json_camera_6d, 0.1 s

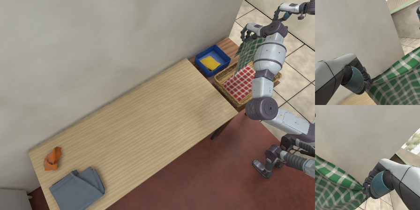R 827 -589 1370, -6 30 95, -57 -79 21, 0, tips 23 47 154, 30 65 155, 6 60 153. L 592 -441 1308, -6 30 95, 52 82 -22, 0, tips 20 -49 153, 30 -58 153, 6 -64 155. Base. Camera 1500, -4 -43 -90
{"right": {"position": [0.827, -0.589, 1.370], "rotation": [-0.818, 0.532, -0.218, -0.572, -0.793, 0.211], "gripper": 0.000, "thumb": [0.023, 0.047, 0.154], "index": [0.030, 0.065, 0.155], "middle": [0.006, 0.060, 0.153]}, "left": {"position": [0.592, -0.441, 1.308], "rotation": [0.851, -0.485, 0.203, 0.522, 0.823, -0.224], "gripper": 0.000, "thumb": [0.020, -0.049, 0.153], "index": [0.030, -0.058, 0.153], "middle": [0.006, -0.064, 0.155]}, "base": [0.000, 0.000, 0.000]}

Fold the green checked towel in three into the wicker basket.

{"right": {"position": [0.820, -0.589, 1.382], "rotation": [-0.808, 0.545, -0.224, -0.586, -0.783, 0.207], "gripper": 0.000, "thumb": [0.027, 0.086, 0.136], "index": [0.028, 0.038, 0.142], "middle": [0.007, 0.051, 0.148]}, "left": {"position": [0.587, -0.440, 1.318], "rotation": [0.881, -0.438, 0.179, 0.470, 0.850, -0.236], "gripper": 0.000, "thumb": [0.026, -0.084, 0.137], "index": [0.028, -0.037, 0.143], "middle": [0.007, -0.052, 0.149]}, "base": [0.000, 0.000, 0.000]}
